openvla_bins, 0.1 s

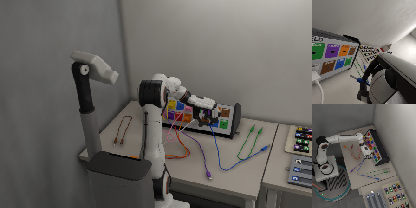R 270 109 1910, 28 91 30, 96 -27 -7, 0, tips 25 52 155, 26 78 157, 10 64 89, -15 61 80, -32 59 72. Base. Camera 1178, -7 -87 -50

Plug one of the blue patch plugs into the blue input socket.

128 128 132 128 144 148 0 128 128 128 128 128 128 128 128 128 128 128 128 128 128 128 128 128 128
